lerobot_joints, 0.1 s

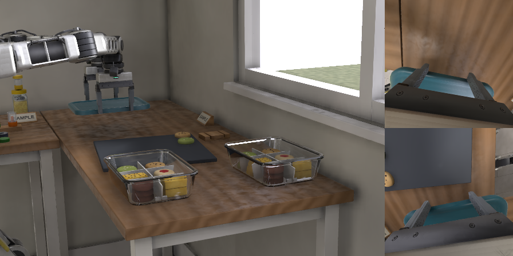R joints 94 -11 -102 45 -78 85 -27, 519 75 892, 0 -1 -100, -99 14 0, 93. L joints 86 41 -85 70 86 -92 -70, 550 287 892, 0 1 -100, 99 -14 0, 93. Torso joints 353. Base. Camera -191 -1750 1268, 47 86 -22, 87 -48 -3
{"right_j1.pos": 94.4, "right_j2.pos": -11.0, "right_j3.pos": -101.6, "right_j4.pos": 44.8, "right_j5.pos": -78.3, "right_j6.pos": 85.1, "right_j7.pos": -27.0, "right_grip.pos": 85, "left_j1.pos": 86.4, "left_j2.pos": 41.2, "left_j3.pos": -84.7, "left_j4.pos": 69.7, "left_j5.pos": 85.8, "left_j6.pos": -92.2, "left_j7.pos": -69.9, "left_grip.pos": 85, "t1.pos": 352.9, "forward.pos": 0.0, "left.pos": 0.0, "turn_left.pos": 0.0}

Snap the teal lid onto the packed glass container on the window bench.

{"right_j1.pos": 94.5, "right_j2.pos": -11.2, "right_j3.pos": -101.3, "right_j4.pos": 44.7, "right_j5.pos": -78.1, "right_j6.pos": 84.5, "right_j7.pos": -26.5, "right_grip.pos": 84, "left_j1.pos": 86.3, "left_j2.pos": 41.1, "left_j3.pos": -84.5, "left_j4.pos": 69.9, "left_j5.pos": 86.4, "left_j6.pos": -92.1, "left_j7.pos": -69.8, "left_grip.pos": 85, "t1.pos": 352.9, "forward.pos": -8.0, "left.pos": 0.0, "turn_left.pos": 0.0}
